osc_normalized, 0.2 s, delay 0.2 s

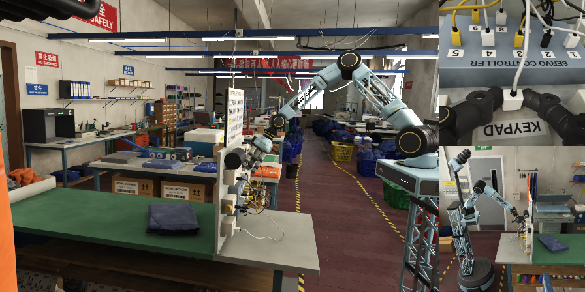R 780 -238 341, 49 8 -87, 10 98 15, 16, tips 0 -20 175, 30 94 176, 0 19 177, -30 94 177. Base. Camera 876 1412 702, 4 -99 -15, -100 -5 3

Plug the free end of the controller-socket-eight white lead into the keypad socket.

[0.012, -0.001, 0.002, 0.000, 0.000, 0.000, 0.99, 0.000, 0.000, 0.000, 0.000, 0.000, 0.000, 0.000, 0.000, 0.000, 0.000, 0.000, 0.000, 0.000, 0.000, 0.000]
